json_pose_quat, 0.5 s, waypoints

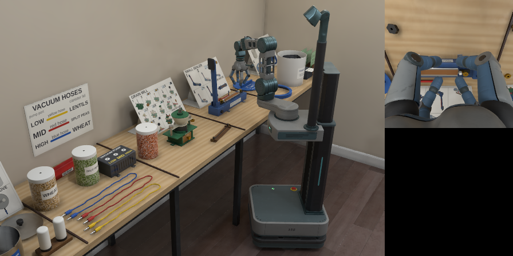R 341 -364 220, 0 0 -100, 98 18 0, 46, tips 0 -33 158, 33 0 157, 0 33 157, -32 0 157. Base. Camera 549 2475 1280, 4 -89 -45, -100 -4 -1
{"arm": {"position": [0.341, -0.364, 0.220], "rotation": [0.002, -0.640, -0.769, -0.001], "gripper": 0.046, "thumb": [0.000, -0.033, 0.158], "index": [0.033, 0.000, 0.157], "middle": [0.000, 0.033, 0.157], "ring": [-0.032, 0.000, 0.157]}, "base": [0.000, 0.000, 0.000]}

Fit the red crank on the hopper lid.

{"arm": {"position": [0.436, -0.498, 0.149], "rotation": [0.002, -0.643, -0.766, -0.001], "gripper": 0.047, "index": [0.034, 0.000, 0.157], "middle": [0.000, 0.034, 0.157], "ring": [-0.033, 0.000, 0.157]}}
